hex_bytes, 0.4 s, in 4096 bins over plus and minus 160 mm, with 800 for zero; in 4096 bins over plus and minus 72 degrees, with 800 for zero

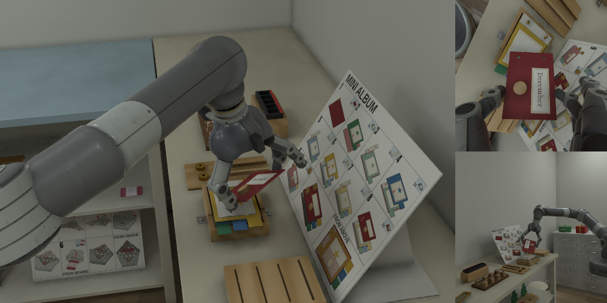R 34 607 890, 23 95 20, 76 -31 58, 95, tips 0 -62 176, 30 100 175, 0 57 178, -30 95 177. Base. Camera 746, -2 52 86, 100 3 0

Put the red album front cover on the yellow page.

8E571C93688A984A1978B800800800800800800800800800800800800800800800
